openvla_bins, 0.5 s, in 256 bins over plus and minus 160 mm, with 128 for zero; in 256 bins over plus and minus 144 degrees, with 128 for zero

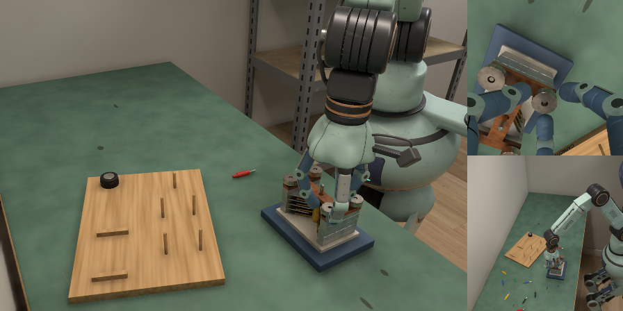R 145 75 652, -3 86 51, -88 22 -43, 32, tips 0 -24 147, 21 12 147, -21 12 147. Base. Camera 497, 3 -86 -52

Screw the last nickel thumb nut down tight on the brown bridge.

127 128 128 130 79 99 57 128 128 128 128 128 128 128 128 128 128 128 128
